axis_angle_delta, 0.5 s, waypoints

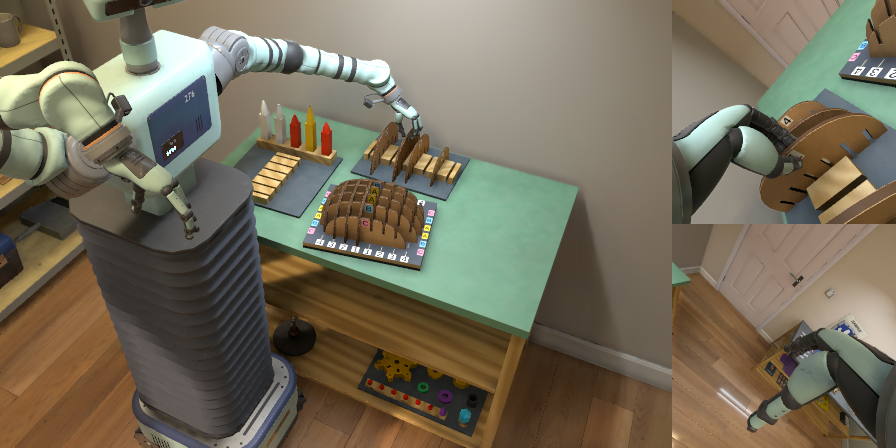R 335 -351 601, 0 0 -100, 100 0 0, 81, tips 13 -10 103, 18 89 104, 3 90 105. L 327 690 118, 10 0 -99, -99 -1 -10, 15, tips 13 -26 105, 18 -53 105, 4 -54 106. Base. Camera 858 -839 1190, -34 66 -67, 89 45 0

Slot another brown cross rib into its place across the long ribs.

right position: 0.0 0.0 0.0; rotation: 0.92 -0.39 0.03 0.2
left position: 0.1 0.0 -0.2; rotation: 0.86 -0.29 0.41 0.1; gripper: 1.2; thumb: 0.0 -0.5 0.0; index: 0.0 0.2 0.0; middle: 0.0 0.3 0.0
base: 0.0 0.0 0.0
